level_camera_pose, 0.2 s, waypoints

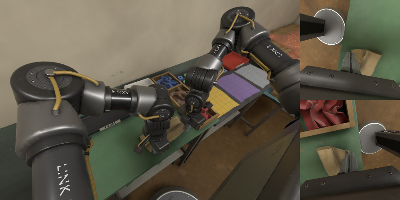R 201 563 338, 4 100 -5, 58 -7 -81, 2. L 45 560 230, 4 100 -6, -56 7 83, 2. Base. Camera 615, 3 74 67, 100 -5 0
R550641335504600495558493419002 L511640307504600494444507583002 B500500500

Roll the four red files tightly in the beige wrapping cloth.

R548636337508599490557488419000 L509635311504600494444507583004
